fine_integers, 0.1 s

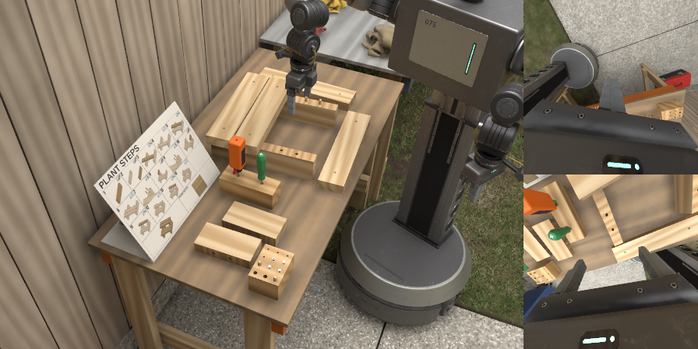R 429 -286 314, 0 -1 -100, -98 -22 1, 95. L 425 293 313, 1 -1 -100, 97 -23 1, 0. Base. Camera 1502 571 1338, -52 -49 -70, -69 73 0
42929,-28599,31354,24478,-19577,7,9463,42479,29329,31336,24517,19489,18,0,0,0,0

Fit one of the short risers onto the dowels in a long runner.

42854,-28667,31368,24491,-19591,18,9463,42421,29260,31422,24523,19494,38,0,-8,2,841
